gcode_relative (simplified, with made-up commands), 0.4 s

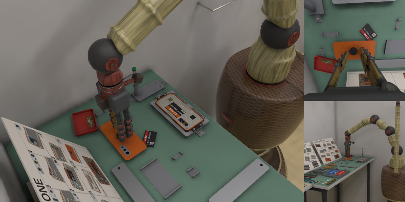R 682 -1 903, 0 0 -100, -12 99 0, 44. Base. Camera 843 512 1567, -33 -61 -72, -86 51 -4

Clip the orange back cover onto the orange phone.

G91 G1 X-0.1 Y-1.3 Z0.4
